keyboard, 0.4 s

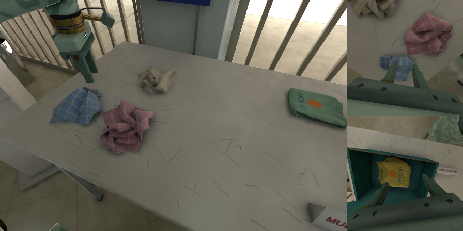R 567 227 -26, 0 100 0, -100 0 1, 87. L -236 267 401, -1 100 0, 9 0 -100, 38. Base. Head 22 48. Camera 417, 0 74 67, 100 0 0

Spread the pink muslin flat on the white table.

R> a36 r6 w19 q14 x9 L> d2 f9 s4 e11 x4
